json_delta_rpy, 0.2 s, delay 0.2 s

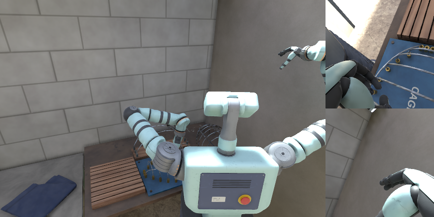R 378 -352 687, 62 35 -70, 78 -28 55, 81, tips 13 -10 103, 18 89 104, 3 90 105. L 350 181 158, 47 9 -88, 88 -13 45, 6, tips 15 -26 90, 15 -53 92, 5 -37 62. Base. Camera -548 240 827, 92 1 -40, 1 -100 0

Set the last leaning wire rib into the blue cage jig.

{"left": {"position": {"x": 14.9, "y": 19.0, "z": -0.2}, "rotation": {"roll": 0.6, "pitch": 2.3, "yaw": -7.9}}}
